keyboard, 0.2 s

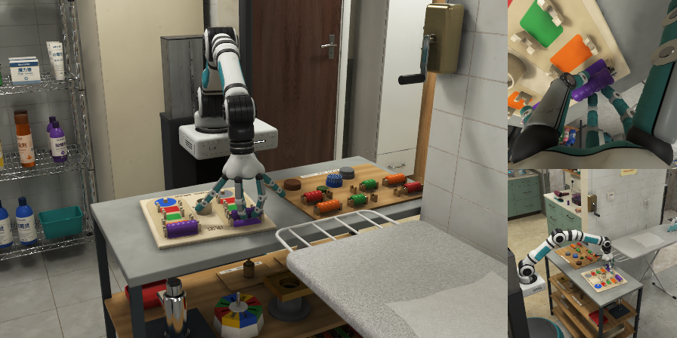R -21 551 1208, 6 99 -13, 34 -14 -93, 29, tips 0 -21 151, 115 -37 127, 14 19 149, -13 19 149, -113 -36 129. Base. Camera 598, 0 34 94, 100 0 0

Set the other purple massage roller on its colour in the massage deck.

> f7 x15
